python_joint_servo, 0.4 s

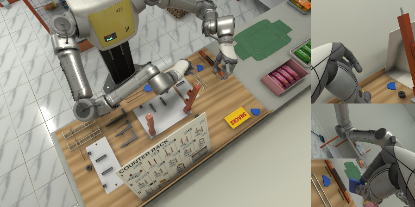R joints 64 27 -52 110 93 -42 -41, 520 198 971, 13 60 -79, -44 75 50, 0, tips 17 41 133, 18 56 135, 7 49 68, -11 47 60. L joints 22 61 -8 127 58 -53 37, 633 285 1005, 33 -42 -84, -86 23 -45, 29, tips 15 -19 122, 17 -82 124, 7 -47 80, -11 -43 71. Torso joints 631. Base. Camera 839 -190 1701, -33 19 -92, 54 84 -2
right.servo_j([1.117, 0.467, -0.916, 1.926, 1.617, -0.726, -0.718])
right.gripper.move(0.000)
right.move_thumb(0.017, 0.041, 0.133)
right.move_index(0.018, 0.056, 0.135)
right.move_middle(0.007, 0.049, 0.068)
right.move_ring(-0.011, 0.047, 0.060)
left.servo_j([0.390, 1.062, -0.140, 2.220, 1.004, -0.931, 0.646])
left.gripper.move(0.029)
left.move_thumb(0.015, -0.019, 0.122)
left.move_index(0.017, -0.082, 0.124)
left.move_middle(0.007, -0.047, 0.080)
left.move_ring(-0.011, -0.043, 0.071)
torso.move(0.631)
base.move(0.000, 0.000, 0.000)

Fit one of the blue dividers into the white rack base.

right.servo_j([1.026, 0.647, -0.974, 2.209, 1.120, -0.746, -0.405])
right.move_thumb(0.020, 0.071, 0.119)
right.move_index(0.024, 0.025, 0.118)
right.move_middle(0.007, 0.048, 0.068)
left.servo_j([0.449, 1.051, -0.234, 2.171, 0.937, -0.984, 0.627])
left.move_thumb(0.014, -0.019, 0.122)
left.move_index(0.017, -0.081, 0.123)
